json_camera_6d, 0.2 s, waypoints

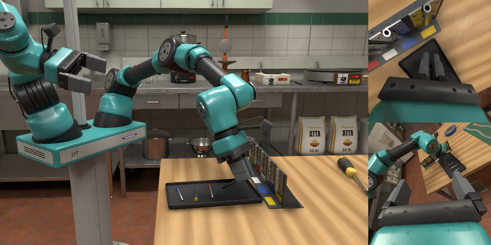R -225 -118 719, 96 28 6, -13 62 -77, 94. L 149 130 718, 38 92 -6, -58 19 -79, 9. Camera 355, 0 -97 -24
{"right": {"position": [-0.225, -0.118, 0.719], "rotation": [0.251, -0.735, -0.630, -0.133, 0.618, -0.775], "gripper": 0.094}, "left": {"position": [0.149, 0.130, 0.718], "rotation": [0.719, -0.334, -0.609, -0.581, 0.191, -0.791], "gripper": 0.009}}

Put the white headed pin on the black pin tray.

{"right": {"position": [-0.225, -0.118, 0.719], "rotation": [0.251, -0.735, -0.630, -0.133, 0.618, -0.775], "gripper": 0.094}, "left": {"position": [0.161, 0.159, 0.718], "rotation": [0.714, -0.343, -0.611, -0.586, 0.185, -0.789], "gripper": 0.008}}
